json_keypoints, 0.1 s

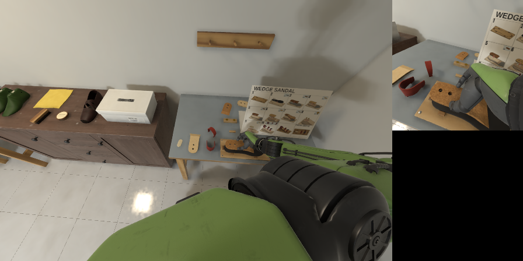R 327 -373 75, 17 36 -92, 89 -46 -2, 25, tips 16 20 124, 16 75 125, 6 45 64, -10 42 56. Base. Head -22 58. Camera 114 -26 741, 49 -20 -85, -38 -93 0
{"arm": {"points": [307.3, -416.5, 185.0, 307.3, -362.7, 75.5, 347.0, -383.5, 74.4], "thumb": [15.8, 19.9, 124.2], "index": [15.7, 74.7, 125.3], "middle": [6.3, 44.7, 63.7], "ring": [-9.8, 42.3, 56.2]}, "base": [0.0, 0.0, 0.000], "head": [-0.385, 1.012]}

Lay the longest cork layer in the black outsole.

{"arm": {"points": [307.3, -416.8, 182.3, 314.1, -366.5, 72.6, 340.0, -380.1, 71.8], "thumb": [16.5, 31.5, 122.2], "index": [16.7, 63.3, 123.4], "ring": [-9.8, 42.3, 56.1]}}
